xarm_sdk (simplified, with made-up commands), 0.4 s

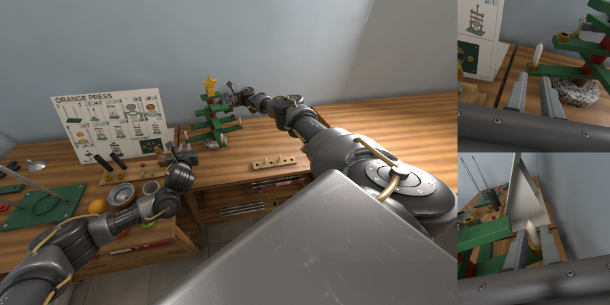R 744 -322 142, 38 90 -19, 92 -39 0, 20. L 585 -123 110, 87 -37 -31, -39 -92 0, 20. Camera 116 -42 591, 54 -35 -76, -54 -84 0
right.set_servo_cartesian([744.2, -322.5, 142.3, 179.7, -78.9, 67.4])
right.set_gripper_position(153)
left.set_servo_cartesian([585.3, -123.0, 109.7, 179.2, -72.0, -22.3])
left.set_gripper_position(154)

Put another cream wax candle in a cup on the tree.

right.set_servo_cartesian([687.7, -385.9, 180.9, 180.0, -74.3, 67.0])
right.set_gripper_position(215)
left.set_servo_cartesian([585.0, -123.3, 109.7, 179.3, -72.0, -22.4])
